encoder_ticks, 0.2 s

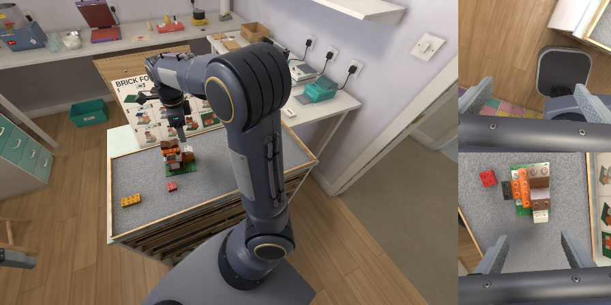R joints -41 28 -46 87 -1 72 -64, 478 -213 205, 0 0 -100, 89 -45 0, 70. L joints -1 -6 0 109 -20 79 5, 328 291 234, 0 0 -100, 0 -100 0, 110. Torso joints 534. Base. Head -40 52. Camera 29 -48 660, 47 -40 -79, -65 -76 0
1579,2362,1524,3037,2039,2872,1317,70,2038,1975,2046,3287,1816,2942,2104,110,534,0,0,2048,1588,2642

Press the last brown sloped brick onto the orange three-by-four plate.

1577,2283,1483,3121,1992,2842,1278,70,2038,1975,2046,3286,1815,2942,2105,110,533,0,0,2048,1589,2642
